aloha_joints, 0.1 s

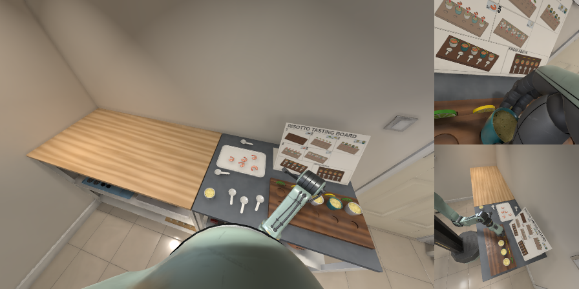R joints 33 14 115 -6 -93 8, 537 -300 91, 0 1 -100, 73 -68 0, 50, tips 19 21 149, 30 89 150, 8 90 150, -13 52 67. Torso joints 687. Base. Camera 107 20 787, 66 18 -73, 26 -96 0
[0.579, 0.239, 2.015, -0.099, -1.619, 0.138, 0.43, 0.019, 0.021, 0.149, 0.030, 0.089, 0.150, 0.008, 0.090, 0.150, -0.013, 0.052, 0.067, 0.687, 0.000, 0.000, 0.000]

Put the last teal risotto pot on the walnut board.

[0.597, 0.228, 1.982, -0.095, -1.570, 0.129, 0.31, 0.020, 0.030, 0.148, 0.030, 0.086, 0.149, 0.008, 0.086, 0.149, -0.013, 0.051, 0.068, 0.687, 0.000, 0.000, 0.000]
